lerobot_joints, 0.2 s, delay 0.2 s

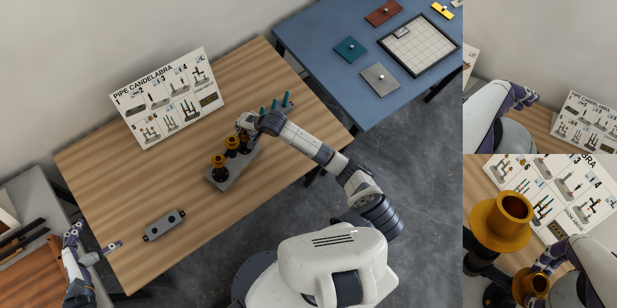R joints 19 30 -22 98 30 -68 9, 576 -234 182, -1 0 -100, 97 25 -1, 24, tips 14 26 124, 24 66 126, 6 65 125, -9 40 58, -21 39 53. L joints -1 49 38 130 76 -76 67, 459 341 531, 39 -76 -52, -89 -45 0, 96, tips 15 12 123, 21 -106 124, 4 -106 125, -13 -107 122, -28 -104 102. Torso joints 909. Base. Camera 147 131 1435, 29 -20 -93, -60 -80 -2
{"right_j1.pos": 19.5, "right_j2.pos": 29.8, "right_j3.pos": -21.5, "right_j4.pos": 97.9, "right_j5.pos": 29.7, "right_j6.pos": -68.3, "right_j7.pos": 9.1, "right_grip.pos": 25, "right_thumb_x.pos": 14.0, "right_thumb_y.pos": 26.2, "right_thumb_z.pos": 124.4, "right_index_x.pos": 24.0, "right_index_y.pos": 65.8, "right_index_z.pos": 125.5, "right_middle_x.pos": 6.2, "right_middle_y.pos": 64.5, "right_middle_z.pos": 124.6, "right_ring_x.pos": -9.5, "right_ring_y.pos": 39.8, "right_ring_z.pos": 58.4, "right_little_x.pos": -21.0, "right_little_y.pos": 39.2, "right_little_z.pos": 53.0, "left_j1.pos": -0.5, "left_j2.pos": 49.1, "left_j3.pos": 38.5, "left_j4.pos": 130.4, "left_j5.pos": 76.3, "left_j6.pos": -75.9, "left_j7.pos": 66.5, "left_grip.pos": 100, "left_thumb_x.pos": 15.0, "left_thumb_y.pos": 12.0, "left_thumb_z.pos": 123.1, "left_index_x.pos": 21.1, "left_index_y.pos": -105.7, "left_index_z.pos": 124.2, "left_middle_x.pos": 4.0, "left_middle_y.pos": -106.2, "left_middle_z.pos": 125.3, "left_ring_x.pos": -12.6, "left_ring_y.pos": -106.9, "left_ring_z.pos": 121.5, "left_little_x.pos": -28.1, "left_little_y.pos": -104.4, "left_little_z.pos": 102.2, "t1.pos": 909.2, "forward.pos": 0.0, "left.pos": 0.0, "turn_left.pos": 0.0}

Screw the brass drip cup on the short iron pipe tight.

{"right_j1.pos": 18.7, "right_j2.pos": 14.5, "right_j3.pos": -19.9, "right_j4.pos": 98.7, "right_j5.pos": -7.8, "right_j6.pos": -87.1, "right_j7.pos": 48.3, "right_grip.pos": 11, "right_thumb_x.pos": 16.1, "right_thumb_y.pos": 29.1, "right_thumb_z.pos": 124.2, "right_index_x.pos": 24.0, "right_index_y.pos": 64.7, "right_index_z.pos": 125.6, "right_middle_x.pos": 6.2, "right_middle_y.pos": 63.5, "right_middle_z.pos": 124.6, "right_ring_x.pos": -10.5, "right_ring_y.pos": 40.8, "right_ring_z.pos": 57.4, "right_little_x.pos": -20.8, "right_little_y.pos": 39.9, "right_little_z.pos": 52.3, "left_j1.pos": -0.5, "left_j2.pos": 49.1, "left_j3.pos": 38.4, "left_j4.pos": 130.5, "left_j5.pos": 76.2, "left_j6.pos": -75.8, "left_j7.pos": 66.6, "left_grip.pos": 100, "left_thumb_x.pos": 15.0, "left_thumb_y.pos": 12.0, "left_thumb_z.pos": 123.1, "left_index_x.pos": 21.1, "left_index_y.pos": -105.6, "left_index_z.pos": 124.2, "left_middle_x.pos": 4.0, "left_middle_y.pos": -106.2, "left_middle_z.pos": 125.3, "left_ring_x.pos": -12.6, "left_ring_y.pos": -106.9, "left_ring_z.pos": 121.5, "left_little_x.pos": -28.2, "left_little_y.pos": -104.4, "left_little_z.pos": 102.2, "t1.pos": 909.3, "forward.pos": 0.0, "left.pos": 0.2, "turn_left.pos": 0.0}
